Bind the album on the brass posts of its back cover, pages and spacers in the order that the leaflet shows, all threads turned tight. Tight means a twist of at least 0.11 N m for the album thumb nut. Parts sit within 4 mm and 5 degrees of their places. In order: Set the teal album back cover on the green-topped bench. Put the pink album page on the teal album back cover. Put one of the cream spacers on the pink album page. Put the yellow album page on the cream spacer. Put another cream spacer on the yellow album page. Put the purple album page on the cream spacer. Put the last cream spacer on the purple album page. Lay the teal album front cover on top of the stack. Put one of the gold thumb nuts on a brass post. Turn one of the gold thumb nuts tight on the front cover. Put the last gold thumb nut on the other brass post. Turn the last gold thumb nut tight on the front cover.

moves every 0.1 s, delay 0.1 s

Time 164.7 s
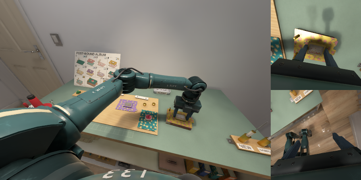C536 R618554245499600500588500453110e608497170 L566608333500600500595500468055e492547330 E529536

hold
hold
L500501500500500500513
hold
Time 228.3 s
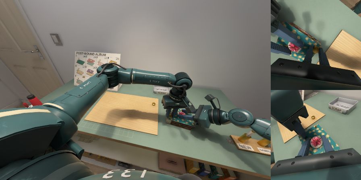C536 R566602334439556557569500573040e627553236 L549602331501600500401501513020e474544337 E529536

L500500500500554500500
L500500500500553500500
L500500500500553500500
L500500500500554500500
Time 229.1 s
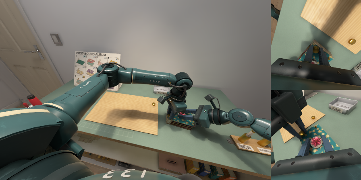C536 R566602334439556557568500573040e627553236 L549602331500600500491500600020e475544336 E529536

hold
hold
L500500500500500500510
hold
hold
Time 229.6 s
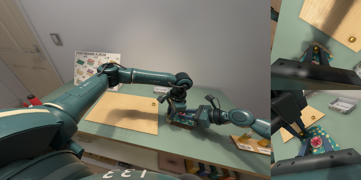C536 R566602334439556557568500573040e627553236 L549602331500600500492500600025e475544336 E529536

hold
L500500500500488500500
L500500500500468500500
L500500500500452500500
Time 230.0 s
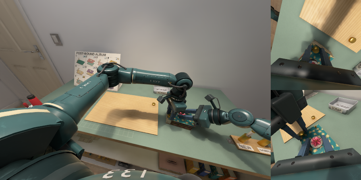C536 R566602334439556557568500573040e627553236 L549602331500600500480500598030e475544336 E529536

L500500500500447500500
L500500500500447500500
L500501500500446500500
L500501500500446500500
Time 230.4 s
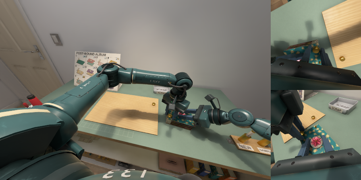C536 R566602334439556557568500573040e627553236 L549602331500600500418500557030e475544337 E529536

L500500500500446500500e501498500
L500500500500446500500
L500500500500446500500
L500500500500447500500
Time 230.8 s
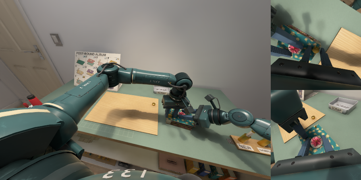C536 R566603334439556557568500573040e627553236 L549602331500600500401500483030e475544337 E529536

L500499500500447500500
L500500500500447500500
L500500500500446501500
L500500500500446501500
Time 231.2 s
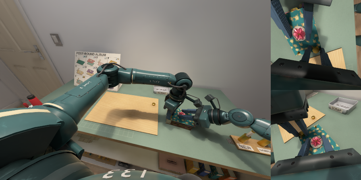C536 R566603334439556557568500573040e627553236 L549602331501600500434500425030e474544337 E529536

L500500500500446500500e501498500
L499500500501446500500
L500500500501446500500
L500500500500446500500
